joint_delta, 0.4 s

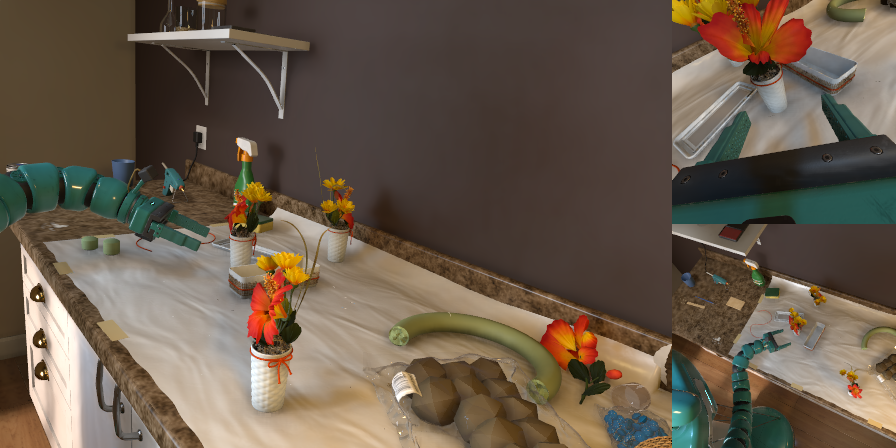R joints -77 14 -2 16 -66 -26 -114, 487 409 74, 92 14 -36, 16 -99 1, 88. Torso joints 752. Camera 823 -552 380, -6 97 -25, 99 9 9

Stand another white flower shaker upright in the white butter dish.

R516516501479514511523500
